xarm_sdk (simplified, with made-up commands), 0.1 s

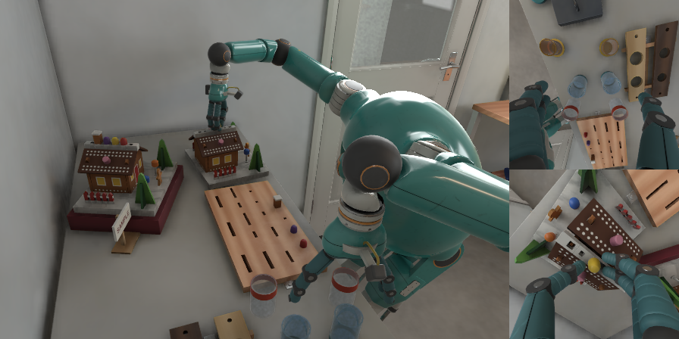R 513 -297 144, 4 5 -100, 46 88 6, 23, tips 0 -21 145, 12 19 146, -12 19 146. L 377 492 193, 1 0 -100, 100 -7 1, 126, tips 0 75 145, 12 -74 147, -12 -74 147. Base. Camera 589 864 652, -15 -85 -51, -99 16 3
right.set_servo_cartesian([512.9, -296.9, 143.5, 176.5, 0.6, 152.3])
right.set_gripper_position(157)
right.move_thumb(0.0, -21.1, 144.5)
right.move_index(11.5, 19.1, 146.1)
right.move_middle(-11.5, 19.4, 146.0)
left.set_servo_cartesian([376.6, 492.1, 193.4, 179.4, 0.2, 86.0])
left.set_gripper_position(850)
left.move_thumb(0.0, 75.1, 145.4)
left.move_index(11.5, -74.1, 146.5)
left.move_middle(-11.5, -74.1, 146.5)
base.move(0.0, 0.0, 0.0)

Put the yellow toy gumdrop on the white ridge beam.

right.set_servo_cartesian([512.9, -297.7, 142.9, 176.5, 0.5, 152.2])
right.set_gripper_position(187)
right.move_thumb(0.0, -23.7, 145.9)
right.move_index(11.5, 19.5, 146.1)
right.move_middle(-11.5, 20.3, 146.5)
left.set_servo_cartesian([377.0, 491.8, 193.6, 179.5, 0.2, 86.0])
base.move(0.1, 0.0, 0.0)
